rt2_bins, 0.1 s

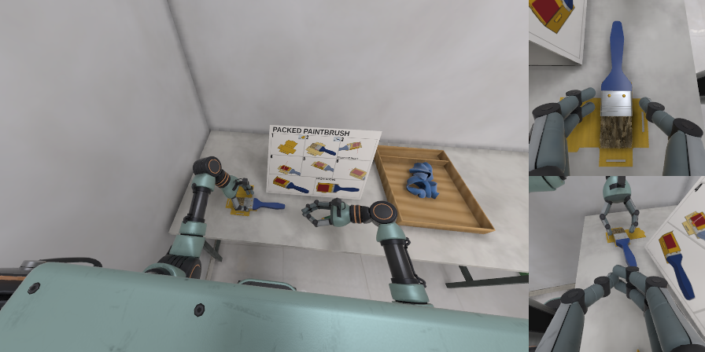R 406 -122 94, 14 87 -47, 99 -16 0, 0, tips 0 -6 145, 12 2 146, -12 2 146. L 463 112 41, -1 -51 -86, -100 3 0, 62, tips 0 40 146, 12 -37 147, -12 -39 147. Base. Camera 125 7 704, 58 6 -82, 10 -99 0

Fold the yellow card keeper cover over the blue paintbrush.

0 128 128 128 128 128 128 255 128 128 128 128 128 128 128 128 128 128 129 132 128 128 128 131 128 128 128 128 128 128 128 128 128 128 128 128
